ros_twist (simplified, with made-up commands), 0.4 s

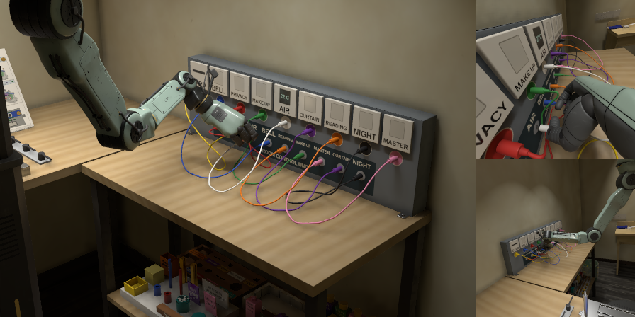R 756 148 888, 68 9 -73, -2 -99 -14, 8, tips 22 37 129, 24 76 131, 8 53 90, -13 48 79. Camera -502 -1263 1620, 60 70 -39, 76 -66 0

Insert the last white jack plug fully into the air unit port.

twist: {linear: {x: -0.049, y: 0.046, z: -0.010}, angular: {x: -0.05, y: 0.29, z: 0.20}}
gripper: {position: 0.007}
thumb: {thumb_x: 0.000, thumb_y: 0.000, thumb_z: 0.000}
index: {index_x: 0.000, index_y: 0.000, index_z: 0.000}
middle: {middle_x: 0.000, middle_y: 0.000, middle_z: 0.000}
ring: {ring_x: 0.000, ring_y: 0.000, ring_z: 0.000}
